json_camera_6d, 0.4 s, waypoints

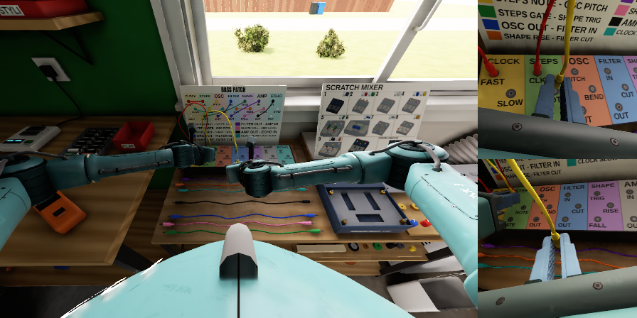R -1 21 570, -21 -13 97, 97 -19 18, 10. L -121 -36 673, 19 -13 97, 97 18 -17, 9. Base. Head 0 46. Camera 559, 0 -70 -72
{"right": {"position": [-0.001, 0.021, 0.570], "rotation": [-0.157, -0.974, -0.163, 0.965, -0.187, 0.184], "gripper": 0.010}, "left": {"position": [-0.121, -0.036, 0.673], "rotation": [0.152, -0.975, -0.163, 0.969, 0.179, -0.168], "gripper": 0.009}, "base": [0.000, 0.000, 0.000], "head": [-0.001, 0.802]}

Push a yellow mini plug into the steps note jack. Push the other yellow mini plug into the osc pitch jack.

{"right": {"position": [-0.001, 0.021, 0.569], "rotation": [-0.158, -0.974, -0.163, 0.965, -0.188, 0.185], "gripper": 0.000}, "left": {"position": [-0.120, -0.033, 0.677], "rotation": [0.153, -0.975, -0.163, 0.969, 0.181, -0.168], "gripper": 0.000}, "base": [0.000, 0.000, 0.000], "head": [-0.001, 0.800]}
